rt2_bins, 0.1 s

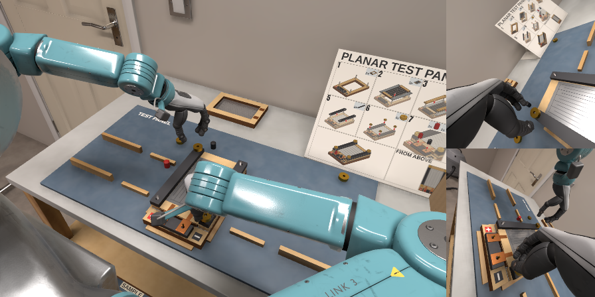R 392 -81 71, -1 1 -100, 78 63 0, 5, tips 18 40 123, 23 59 125, 6 62 125. L 574 47 108, 0 0 -100, -92 40 0, 33, tips 15 -23 125, 24 -70 125, 7 -71 125. Base. Camera 64 -313 614, 66 35 -67, 47 -88 0

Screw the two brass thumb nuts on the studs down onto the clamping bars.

0 128 128 133 128 128 128 170 128 126 128 128 128 128 128 129 128 128 128 132 128 128 128 167 128 128 128 128 128 128 128 128 128 128 128 128
